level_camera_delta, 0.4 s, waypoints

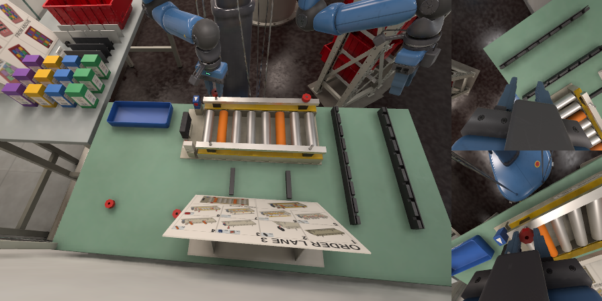R -75 589 530, 1 100 0, 93 -1 -37, 29. L 493 503 443, 21 95 -23, -75 0 -67, 41. Base. Camera 730, -6 90 43, 100 6 0

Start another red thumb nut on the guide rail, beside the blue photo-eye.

R499504500500501501490 L499500499500500500500 B500500500
